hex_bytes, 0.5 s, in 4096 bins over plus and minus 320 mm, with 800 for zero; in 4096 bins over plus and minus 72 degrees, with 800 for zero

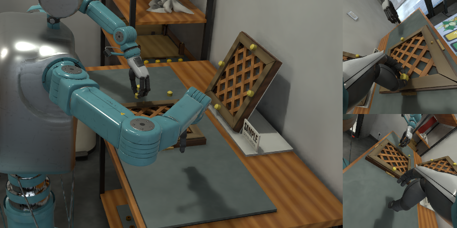R 94 833 1343, 1 100 1, -6 -1 100, 60, tips 15 9 124, 24 84 125, 6 84 125. L -60 872 1736, 1 100 0, -70 0 72, 14, tips 15 -32 124, 24 -62 125, 6 -59 125. Base. Camera 965, 4 48 88, 100 -8 0

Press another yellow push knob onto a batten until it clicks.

7EC7C17EE80680881A5FC800800800800800800800800800AFE6A38047FF801AC6FEB800800800800800800800800800800800800
